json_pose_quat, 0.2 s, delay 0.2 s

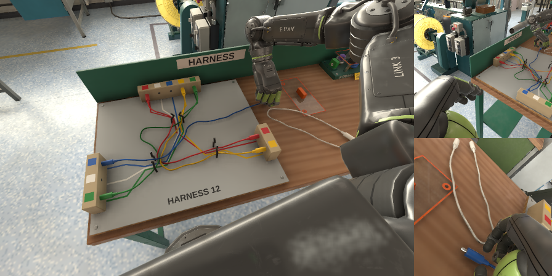R 437 -390 13, 1 2 -100, -100 1 -1, 10, tips 17 29 107, 17 65 108, 6 43 74, -10 40 66, -21 40 59. L 394 456 258, -34 -51 -79, -77 64 -8, 96, tips 15 12 123, 21 -106 124, 4 -106 125, -13 -107 122, -28 -104 102. Base. Head -23 57. Camera 87 -26 486, 51 -21 -84, -39 -92 0
{"right": {"position": [0.437, -0.390, 0.013], "rotation": [0.009, -0.703, 0.711, 0.003], "gripper": 0.010, "thumb": [0.017, 0.029, 0.107], "index": [0.017, 0.065, 0.108], "middle": [0.006, 0.043, 0.074], "ring": [-0.010, 0.040, 0.066], "little": [-0.021, 0.040, 0.059]}, "left": {"position": [0.394, 0.456, 0.258], "rotation": [0.272, 0.391, -0.863, 0.170], "gripper": 0.096, "thumb": [0.015, 0.012, 0.123], "index": [0.021, -0.106, 0.124], "middle": [0.004, -0.106, 0.125], "ring": [-0.013, -0.107, 0.122], "little": [-0.028, -0.104, 0.102]}, "base": [0.000, 0.000, 0.000], "head": [-0.398, 0.989]}

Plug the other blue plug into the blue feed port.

{"right": {"position": [0.435, -0.394, 0.000], "rotation": [0.024, -0.701, 0.713, 0.015], "ring": [-0.010, 0.040, 0.065]}, "head": [-0.397, 0.988]}
